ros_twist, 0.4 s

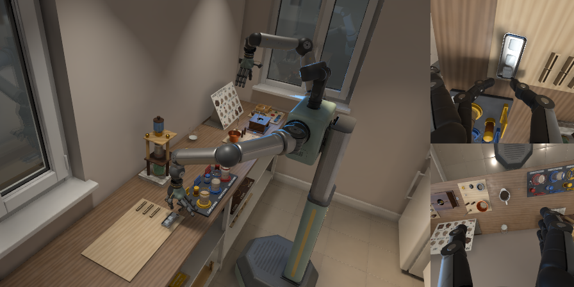R 525 -193 562, 0 0 -100, 0 100 0, 126, tips 0 -75 145, 23 74 147, 0 74 147, -23 74 147. L 497 540 81, -1 0 -100, 98 19 -1, 26, tips 0 23 145, 23 -103 129, 0 -21 146, -23 -102 129. Base. Camera -190 1505 1198, 39 -76 -52, -86 -50 9

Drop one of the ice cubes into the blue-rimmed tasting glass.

right_twist: {linear: {x: 0.001, y: 0.000, z: 0.000}, angular: {x: 0.00, y: 0.00, z: 0.00}}
right_gripper: {position: 0.126}
right_thumb: {thumb_x: 0.000, thumb_y: 0.000, thumb_z: 0.000}
right_index: {index_x: 0.000, index_y: 0.000, index_z: 0.000}
right_middle: {middle_x: 0.000, middle_y: 0.000, middle_z: 0.000}
right_ring: {ring_x: 0.000, ring_y: 0.000, ring_z: 0.000}
left_twist: {linear: {x: 0.015, y: -0.001, z: -0.042}, angular: {x: 0.00, y: 0.00, z: -0.25}}
left_gripper: {position: 0.026}
left_thumb: {thumb_x: 0.000, thumb_y: 0.000, thumb_z: 0.000}
left_index: {index_x: 0.000, index_y: 0.000, index_z: 0.000}
left_middle: {middle_x: 0.000, middle_y: 0.000, middle_z: 0.000}
left_ring: {ring_x: 0.000, ring_y: 0.000, ring_z: 0.000}
cmd_vel: {linear: {x: 0.000, y: 0.000}, angular: {z: 0.000}}
